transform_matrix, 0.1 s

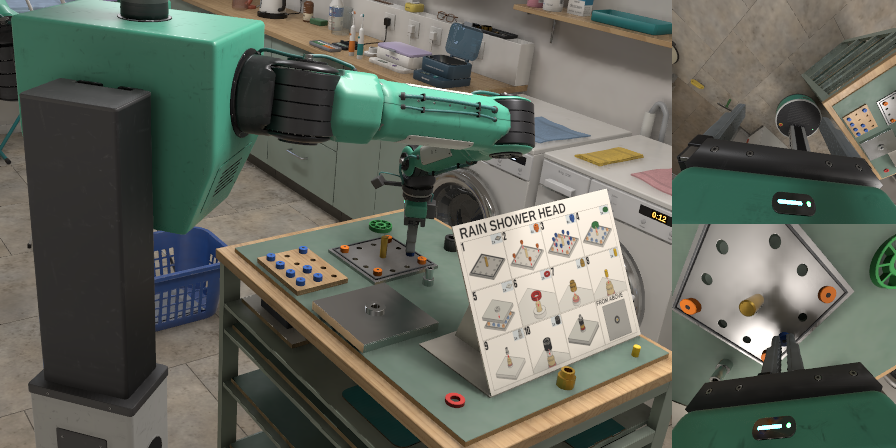R 609 -367 45, 0 0 -100, 98 18 0, 9. L 609 294 406, 0 0 -100, 0 -100 0, 110. Base. Camera -1070 -595 837, 89 22 -41, 27 -96 7
right matrix: -0.182 0.983 -0.001 0.609 0.983 0.182 0.001 -0.367 0.001 0.000 -1.000 0.045; gripper: 0.009
left matrix: 1.000 0.001 -0.001 0.609 0.001 -1.000 -0.001 0.294 -0.001 0.001 -1.000 0.406; gripper: 0.110
base: 0.000 0.000 0.000

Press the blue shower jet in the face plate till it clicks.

right matrix: -0.184 0.983 -0.002 0.607 0.983 0.184 0.001 -0.367 0.002 -0.001 -1.000 0.032
left matrix: 1.000 0.001 -0.002 0.609 0.001 -1.000 0.000 0.295 -0.002 0.000 -1.000 0.406
